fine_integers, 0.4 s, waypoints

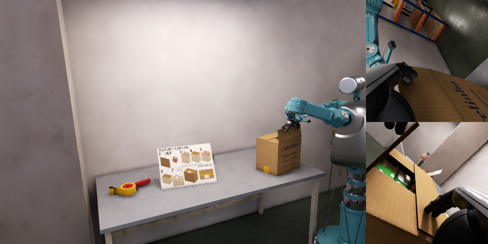R 526 42 1030, 10 31 -95, 28 90 32, 96, tips 16 -12 123, 24 100 126, 7 105 125. L 407 194 1097, 35 1 -94, -1 100 0, 96, tips 15 36 106, 21 -130 107, 6 -131 107. Base. Camera -689 1908 1607, 82 -54 -21, -56 -83 -5
52556,4209,102955,4569,30182,4969,9600,1569,-1176,12286,2396,9969,12596,696,10497,12521,40709,19393,109685,-164,27825,66,9600,1500,3628,10613,2098,-12985,10652,581,-13136,10748,0,0,0

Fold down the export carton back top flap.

52579,4022,102570,4521,30247,4765,9557,1564,-1145,12367,2296,9175,12695,651,10598,12511,46709,19500,105113,-209,27903,32,9600,1493,3592,10654,2164,-12916,10701,346,-12989,10846,1,0,-1
